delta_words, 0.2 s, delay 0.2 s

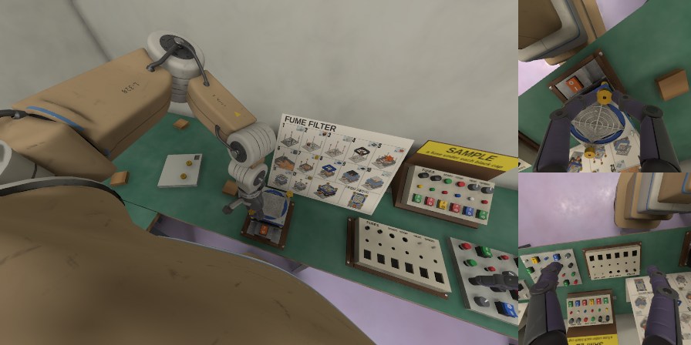R 440 335 -19, 0 100 0, -88 0 47, 126, tips 0 -74 146, 0 74 147. L -24 547 225, 0 100 0, -67 0 75, 17, tips 0 17 146, 0 -17 146. Base. Head 28 55. Camera 647, 0 82 57, 100 0 0

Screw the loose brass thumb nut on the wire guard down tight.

R right 0i500500500 L right 0 cw 56 close 15t500483493i500524489 B500500500
